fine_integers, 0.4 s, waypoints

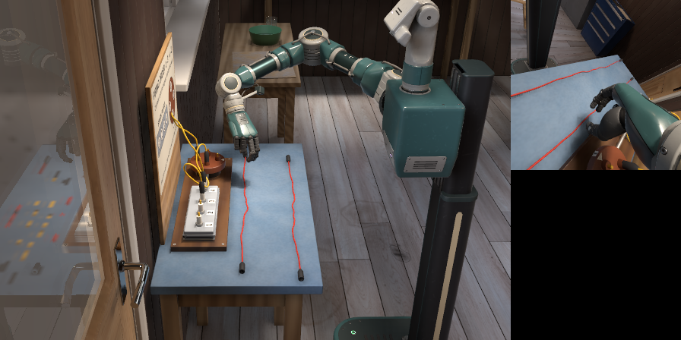R 495 -200 95, 1 -1 -100, -45 89 -1, 28, tips 15 25 124, 24 68 125, 6 69 125, -10 40 66, -21 39 59. Base. Camera 488 1500 1001, -1 -87 -49, -100 1 0
49476,-19967,9500,-7276,30502,-120,2813,1518,2526,12441,2418,6825,12502,622,6853,12541,-986,4000,6593,-2106,3925,5950,0,0,0

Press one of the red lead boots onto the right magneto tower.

50563,-28448,7944,-15246,27692,-946,2869,1494,2446,12460,2424,6854,12522,623,6885,12510,-999,3943,6445,-2086,3884,5862,-20,-12,2
